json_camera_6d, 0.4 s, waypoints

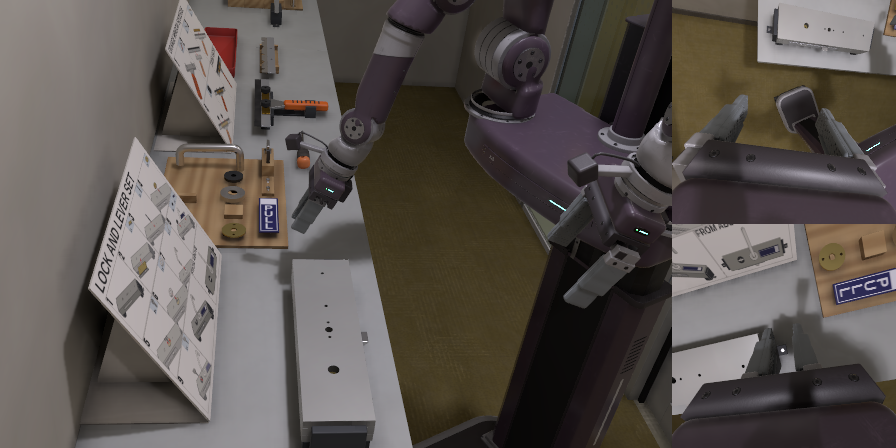R -66 -7 1339, -50 73 47, -3 -55 83, 26. L 283 48 860, -41 67 62, 4 -66 75, 94. Base. Camera 879, 8 -82 -56
{"right": {"position": [-0.066, -0.007, 1.339], "rotation": [-0.865, -0.404, -0.298, -0.028, -0.553, 0.833], "gripper": 0.026}, "left": {"position": [0.283, 0.048, 0.860], "rotation": [-0.912, -0.329, -0.244, 0.039, -0.663, 0.748], "gripper": 0.094}, "base": [0.000, 0.000, 0.000]}

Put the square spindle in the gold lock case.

{"right": {"position": [-0.114, -0.097, 1.466], "rotation": [-0.866, -0.383, -0.321, -0.056, -0.563, 0.824], "gripper": 0.026}, "left": {"position": [0.282, 0.048, 0.861], "rotation": [-0.913, -0.328, -0.242, 0.039, -0.661, 0.749], "gripper": 0.094}, "base": [0.000, 0.000, 0.000]}
